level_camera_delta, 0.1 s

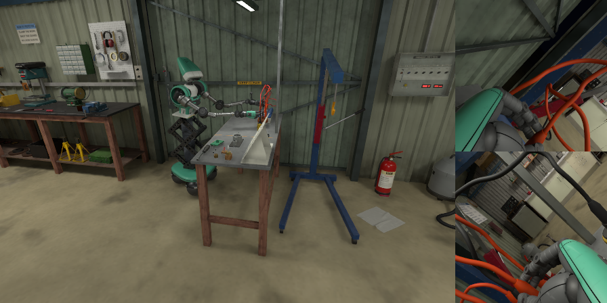R 288 596 2346, 79 7 61, 61 0 -79, 10, tips 15 31 124, 24 56 126, 7 56 125, -10 43 56, -22 42 51. L 402 594 2675, 59 17 -79, -80 0 -60, 9, tips 13 -30 125, 23 -54 125, 6 -53 126, -10 -43 55, -22 -42 51. Base. Camera 1574, -2 39 92, 100 4 0

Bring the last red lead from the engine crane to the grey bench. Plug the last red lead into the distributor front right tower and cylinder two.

R499502500500500500490t503525491i498489496m499489495r500500500l500500500 L500501500501499500491t502479493i499508497m499511494r500500500l501501501 B500500500
